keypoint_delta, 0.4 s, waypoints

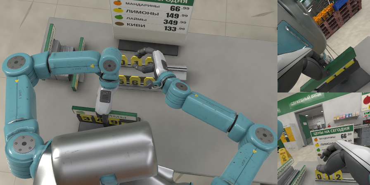R -5 1169 562, -76 57 31, 29 -14 95, 23, tips 15 27 125, 21 65 125, 4 65 125. L -122 1224 390, -4 100 -1, 11 1 99, 9, tips 15 -34 124, 21 -57 126, 4 -58 125. Base. Camera 1440, 0 94 35, 100 0 0

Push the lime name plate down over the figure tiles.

R500500500499500496501499504t500500500i500500500m500500500 L500511500499500491501501508t501488497i499509497m500503499 B500500500
